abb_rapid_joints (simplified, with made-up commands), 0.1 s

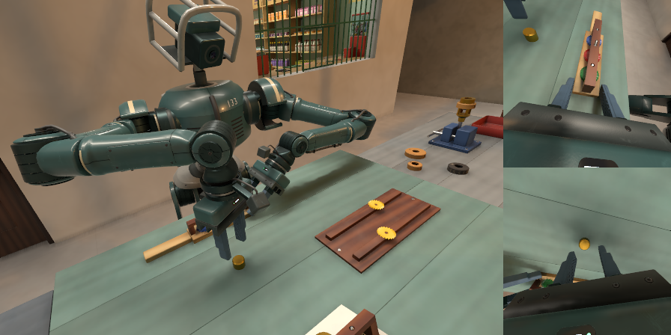R joints 104 28 -95 90 -78 91 -152, 486 -103 66, 1 0 -100, 55 -83 1, 42. L joints 69 48 -79 134 -105 43 1, 332 -11 21, 10 -79 -61, -99 -13 -1, 48. Torso joints 261. Base. Camera 833 -189 415, -82 33 -47, 42 90 -10
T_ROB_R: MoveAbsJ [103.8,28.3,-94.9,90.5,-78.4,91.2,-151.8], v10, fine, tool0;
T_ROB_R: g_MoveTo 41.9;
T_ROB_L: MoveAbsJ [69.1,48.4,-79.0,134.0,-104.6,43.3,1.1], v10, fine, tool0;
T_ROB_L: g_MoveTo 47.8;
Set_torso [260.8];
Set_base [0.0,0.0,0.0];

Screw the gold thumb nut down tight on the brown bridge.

T_ROB_L: g_MoveTo 36.6;
Set_base [-0.2,-0.1,0.0];
